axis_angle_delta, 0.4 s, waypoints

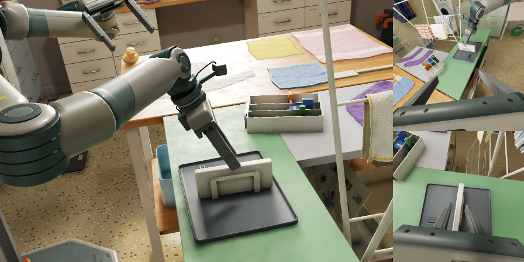R 573 -473 97, 41 -10 -91, -23 -97 0, 40. L 472 -22 289, 35 -70 -62, -92 -37 -10, 128. Camera 281 -1240 627, 24 84 -48, 94 -33 -11

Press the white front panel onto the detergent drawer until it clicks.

right position: 0.0 -0.1 -2.1; rotation: 0.35 -0.86 -0.38 0.1
left position: 0.0 0.0 0.0; rotation: -0.70 -0.71 0.01 0.1
